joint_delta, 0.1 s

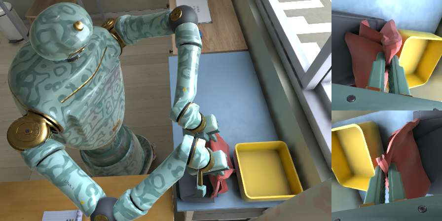R joints 79 21 -55 91 89 -112 -25, 625 -78 957, 42 19 -89, -79 -39 -46, 7. L joints 128 4 -120 91 113 -85 46, 568 29 958, 43 20 -88, 79 38 48, 7. Torso joints 250. Base. Camera 601 -346 1695, -27 48 -83, 92 40 -6

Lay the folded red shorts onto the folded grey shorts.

R484512500527481512509498 L498492496511490497521498 B500500500
